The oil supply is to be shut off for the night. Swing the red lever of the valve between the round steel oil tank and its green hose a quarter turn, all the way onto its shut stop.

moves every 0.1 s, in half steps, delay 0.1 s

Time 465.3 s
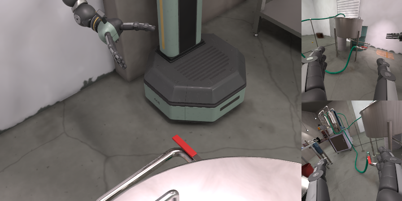C547 R472678481574507434435529430126t500425645i523574647m500574647r477574647e445640593 L617679555464507407407501536126t500576645i523426647m500426647r477426647e630637690

hold
R500502500 L500504500
R500514500e500516500 L500516500e500516500
R500530500e500534502 L500530502e500532502
R500542502e500544500 L500542502e500544502
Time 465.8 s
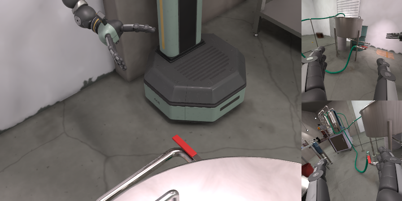C547 R472681480574507434435529430126t500425645i523574647m500574647r477574647e445643593 L617682555464507407407501536126t500576645i523426647m500426647r477426647e630641690

R500552502e499544496 L500552500e497546497
R500550500e499542496 L498550500e497544497
R500544500e500542498 L500542500e500542500
R500538500e500542500 L502538502e500540500
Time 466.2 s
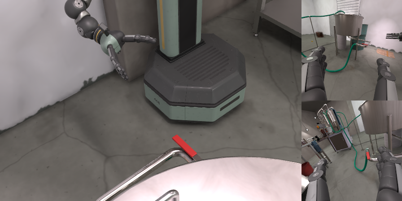C547 R472692480574507434435529430126t500425645i523574647m500574647r477574647e445652592 L617693555464507407407501536126t500576645i523426647m500426647r477426647e630651690

R500540502e500542500 L500542502e500542500
R500540502e500542500 L500542502e500542500
R500538502e500540502 L500536500e500540500
R500536500e500540502 L500536500e500540502
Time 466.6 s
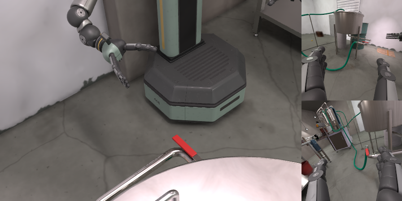C547 R472701481574507434435529430126t500425645i523574647m500574647r477574647e445661592 L617702555464507407407501536126t500576645i523426647m500426647r477426647e630659690

R500530500e501542504 L500530500e503538503
R500516500e501528504 L500516502e503526503
hold
hold
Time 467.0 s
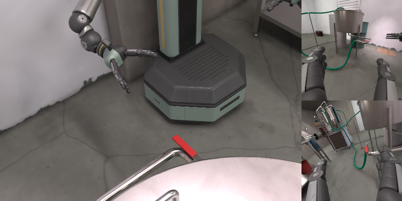C547 R472705480574507434435529430126t500425645i523574647m500574647r477574647e445667593 L617706555464507407407501536126t500576645i523426647m500426647r477426647e630665690

hold
L500502500
hold
R503500495500500502500t500503500i500496500m500496500r500496500
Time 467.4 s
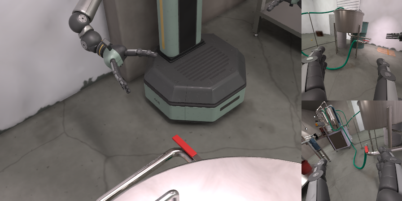C547 R472705480574507434435529430126t500425645i523574647m500574647r477574647e445667593 L617706555464507407407501536126t500576645i523426647m500426647r477426647e630665690

R508500488503502503500t500507500i500493500m500493500r500493500
R518502471506502509500t500510500i500491500m500491500r500491500
R528506453507504515500t500510500i500490500m500490500r500490500
R539510436511506520500t500509500i500490500m500490500r500490500
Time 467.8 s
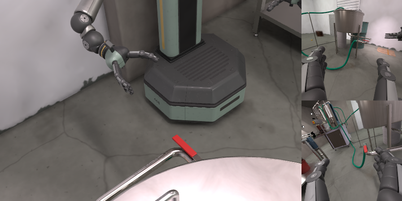C547 R475706476573513433433528432114t500433646i523565647m500565647r477565647e446668592 L617706555464507407407501536126t500576645i523426647m500426647r477426647e630665690

R545512426515506523500t500507499i500490499m500490499r500490499
R549514424516506525500t500506499i500489499m500489499r500489499
R547516426516508527500t500506500i500489500m500489500r500489500
R542520431519510529500t500507500i500489500m500489500r500489500
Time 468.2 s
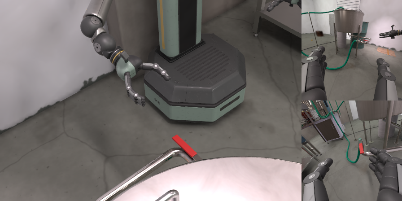C547 R486710458565535432424521438090t500442645i523550646m500550646r477550646e449672580 L617706555464507407407501536126t500576645i523426647m500426647r477426647e630665690

R539522438519508529500t500508499i500489500m500489500r500489500
R536524443517508529500t500509499i500489500m500489500r500489500
R531526448517508529500t500510500i500489500m500489500r500489500
R529526457517508529500t500510500i500495500m500495500r500495500
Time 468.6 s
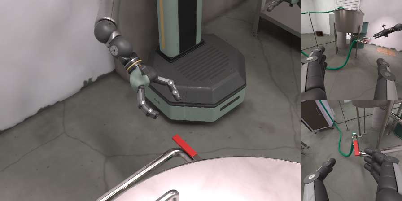C547 R493715446553553434418514445071t500450645i523538646m500538646r477538646e450673570 L618706555464507407407501536126t500576645i523426647m500426647r477426647e630665690

R524528462517508529500t500510500i500495500m500495500r500495500
R518526471516508525500t500510500
R514522479513506522500t500501500i500499500m500499500r500499500
R508516488509504514500t500507499i500495499m500495499r500495499
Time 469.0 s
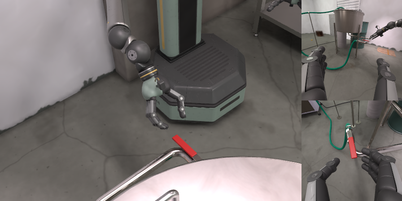C547 R497722438536571440413503451054t500461645i523533647m500533647r477533647e454673555 L618706555464507407407501536126t500576645i523426647m500426647r477426647e630665690

R505508493506502509500t500502500i500499500m500499500r500499500
R502504498t500505500
R500502502500500502500t500506500i500498500m500498500r500498500
Rt500512498i500495499m500495499r500495499
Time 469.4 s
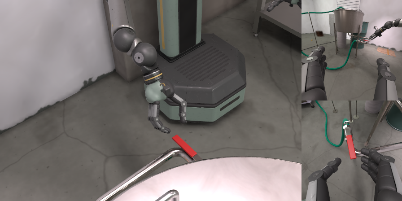C547 R498724436532575442412500452048t500465645i523531646m500531646r477531646e455673552 L618706555464507407407501536126t500576645i523426647m500426647r477426647e630665690

R500498502t500501500i500501500m500501500r500501500
hold
hold
hold
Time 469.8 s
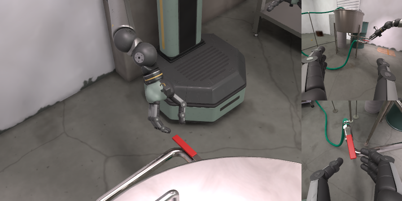C547 R498724436532575442412500452045t500468644i523531646m500531646r477531646e455673552 L618706555464507407407501536126t500576645i523426647m500426647r477426647e630665690

R500496502
hold
hold
R500500502
R503506497t500503500i500497500m500497500r500497500
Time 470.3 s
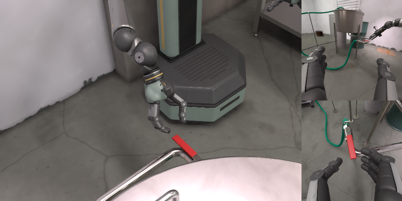C547 R498724436532575442412500452047t500467645i523531646m500531646r477531646e455673552 L618706555464507407407501536126t500576645i523426647m500426647r477426647e630665690

R506516489t500505500i500496500m500496500r500496500
R512526479500502500500i500496500m500496500r500496500
R515532474t500502500i500499500m500499500r500499500
R515534476t500508498i500496499m500496499r500496499
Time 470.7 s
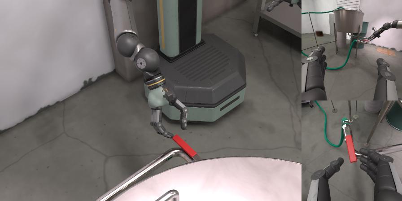C547 R500730432532575442412500453039t500471645i523528646m500528646r477528646e458674549 L618706555464507407407501536126t500576645i523426647m500426647r477426647e630665690

R512528479t500502500i500498500m500498500r500498500
R507518484t500505500i500495500m500495500r500495500
R504510491t500503501i500492501m500492501r500492501
Ri500496501m500496501r500496501
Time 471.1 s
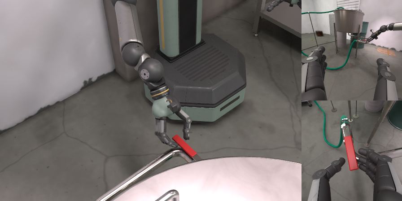C547 R502734428532575442412500453030t500475644i523523646m500523646r477523646e461674545 L618706555464507407407501536126t500576645i523426647m500426647r477426647e630665690

Rt500504500i500496500m500496500r500496500
R500498502t500504500i500496500m500496500r500496500
Rt500501500i500499500m500499500r500499500
Rt500506498i500496499m500496499r500496499
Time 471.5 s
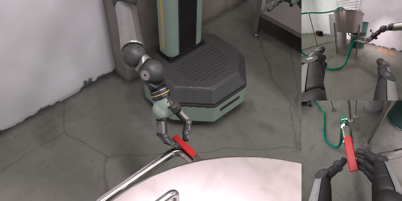C547 R502735428532575442412500453023t500479645i523519647m500519647r477519647e462674545 L617706555464507407407501536126t500576645i523426647m500426647r477426647e630665690

Rt500511496i500494498m500493498r500494498
R500498502500502500500t500513495i500493497m500492497r500493497
R505498505500504500500t500508497i500496499m500494498r500496499
R512496510500508500500t500507498i500498500m500492498r500498500
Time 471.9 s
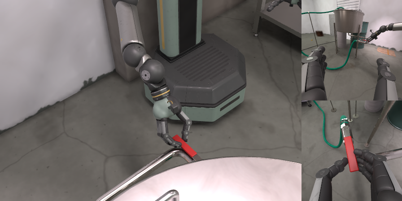C547 R503735429531575441411500454018t500484643i523513645m500520647r477512644e462675546 L618706555464507407407501536126t500576645i523426647m500426647r477426647e630665690

R526496517498516500500t500505498m500490497e512514524
R542498523498524500500t500503500i500499500m500491498e521522532
R555498525500528498500t500499500i500501500r500499499e534526531
R560496521500530498500t500498501i500502501m500491498r500500499e540522522
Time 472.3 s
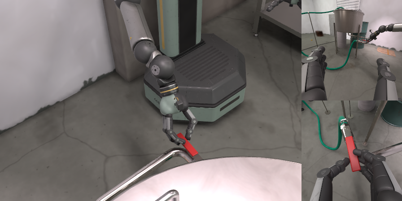C547 R508735432520575437405500469019t500487642i523512645m500524648r477514645e466679551 L617706555464507407407501536126t500576645i523426647m500426647r477426647e630665690

R563496515500530500500m500491498r500501501
R563496506500530500500t500495502i500504501m500492498r500504501 L500500500
R564498502500530498500t500496502i500504501m500489498r500503502
R563498496500528498500i500504501m500486497r500502501
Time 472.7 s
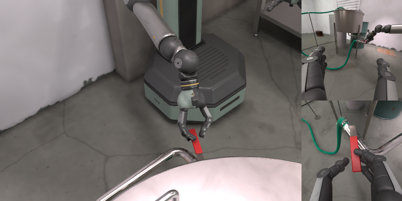C547 R519735434505575434400500492028t500483644i523516646m500529649r477517646e474681552 L617706555464507407407501536126t500576645i523426647m500426647r477426647e630665690

R563498490500528500500i500503501m500482496r500501501
R562498484500530500500m500480495r500499500
R556500477500528500500i500502501m500478494
R553500472498528500500m500477493 L498498502
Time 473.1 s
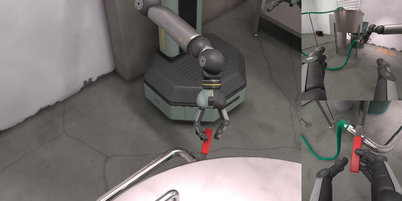C547 R530735431491575435401500514026t500482645i523516646m500525648r477517647e486681542 L618706555464507407407501536126t500576645i523426647m500426647r477426647e630665690

R550498466498530500500i500503502m500478494e572478437
R547498463500530498500m500479493e580474437
R540498460500526498500i500505502m500480493
R534498460500524500500i500505503m500480494
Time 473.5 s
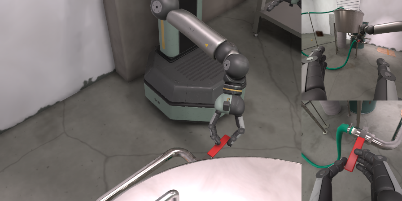C547 R539735425476575438406500535023t500479646i523515646m500520647r477517647e502676530 L617706555464507407407501536126t500576645i523426647m500426647r477426647e630665690

R525498464500520500500t500503499i500505502m500480493 L500500500
R519498467500514498500i500505503m500478493
R517498465498508498500m500475492
R511498469498502498500i500502502m500471491
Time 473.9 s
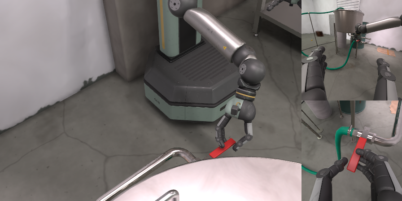C547 R542734422467575442413499549030t500481645i523520647m500529649r477517647e514670524 L618706556464507407407501536126t500576645i523426647m500426647r477426647e630665690

R508498474m500466489
R509498475i500499501m500462488
Rm500460486
Ri500498500m500457485
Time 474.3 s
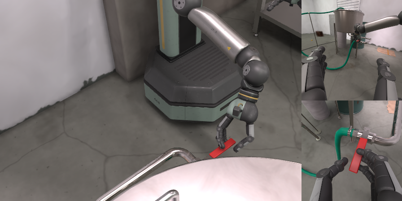C547 R542734421465575443414498550032t500482645i523520648m500531649r477517647e516669523 L618706556464507407407501536126t500576645i523426647m500426647r477426647e630665690

R505500478t500497500i500501500m500458484r500503499
R501500485t500493500i500504499m500460484r500506499
R498498492t500497500i500501500m500456482r500503500
R500498492t500496500i500506501m500460483r500504500
Rt500495500i500511501m500464484r500505500
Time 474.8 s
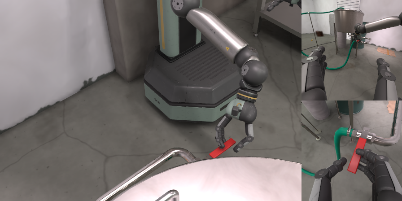C547 R541735422466575443413498550031t500478645i523518646m500526647r477521646e514670524 L618706555464507407407501536126t500576645i523426647m500426647r477426647e630665690

Ri500513502m500466484
Ri500514502m500467485
Ri500513502m500468485
R510494488t500498500i500513502m500469485r500501500
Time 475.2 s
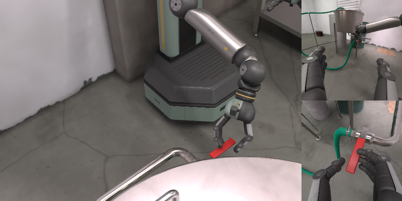C547 R541735422466575442413499549033t500473645i523523645m500524646r477525646e513671524 L618706555464507407407501536126t500576645i523426647m500426647r477426647e630665690

R510488492t500495500i500516502m500473487r500504500
R514476497499494496500t500492500i500519501m500477489r500508500
R516452509497488497500t500490500m500483491r500510500
R516432525498480498500t500489500i500505500m500487494r500511500e441512509
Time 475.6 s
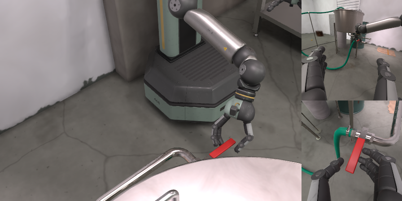C547 R541733423468575442412499547038t500468645i523540647m500523645r477531646e509672525 L618706555464507407407501536126t500576645i523426647m500426647r477426647e630665690

R509424539500474500500t500488500i500503500m500501499r500512500e419514514 L498498502
R497426550500468500500t500488500i500505500m500524507r500512500e408516520 L498498500
R489428554500466500500t500487500i500508500m500536507r500512500e410514528
R486434550500468500500t500487500i500510500m500530503r500512500e421512532 L498498500
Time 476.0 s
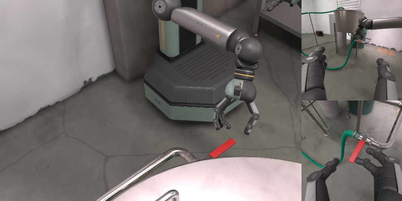C547 R544719430479575437405500531046t500457645i523545647m500520643r477543647e496675528 L618706555464507407407501536126t500576645i523426647m500426647r477426647e630665690

R489444543500472500500t500487500i500511500m500525501r500511500
R493456532500478500500t500486500i500511500m500519500r500511500
R494470520500484500500t500488500i500511500m500515500r500511500
R497482513500490500500t500491500i500511499m500513499r500511500
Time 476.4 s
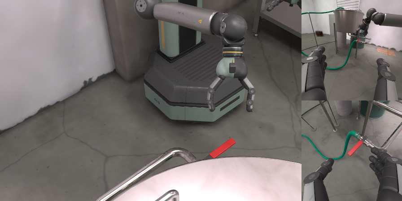C547 R542707439493575434401500511096t500442645i523558647m500556647r477557647e482677534 L617706555464507407407501536126t500576645i523426647m500426647r477426647e630665690

R497492507t500488499i500511499m500512499r500511499
Rt500491501i500509500m500510500r500510500
Rt500494500i500506500m500506500r500506500
Rt500496499
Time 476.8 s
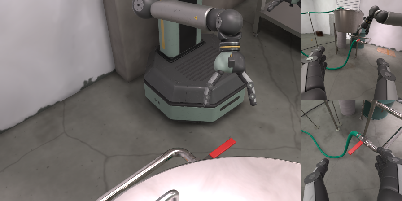C547 R541705440496575434400500506126t500428645i523572646m500572646r477572646e481678536 L618706555464507407407501536126t500576645i523426647m500426647r477426647e630665690

hold
hold
Rt500498500
hold
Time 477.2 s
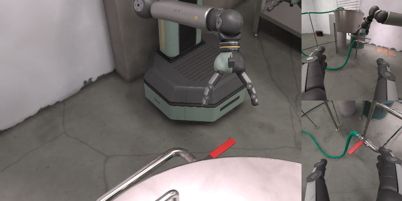C547 R541705440496575434400500506126t500425645i523574647m500574647r477574647e481678536 L618706555464507407407501536126t500576645i523426647m500426647r477426647e630665690

hold
hold
hold
hold
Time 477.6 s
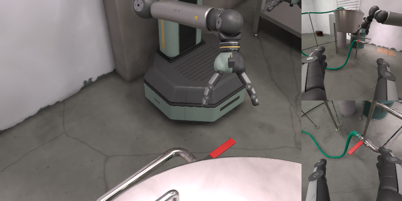C547 R541705440496575434400500506126t500424645i523574647m500574647r477574647e481678536 L618706555464507407407501536126t500576645i523426647m500426647r477426647e630665690

hold
hold
hold
hold
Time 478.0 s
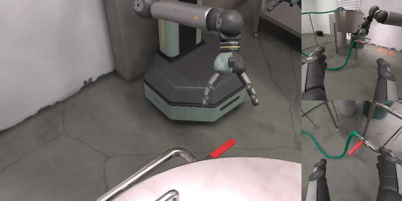C547 R541705440496575434400500506126t500424645i523574647m500574647r477574647e481677536 L618706555464507407407501536126t500576645i523426647m500426647r477426647e630665690

done
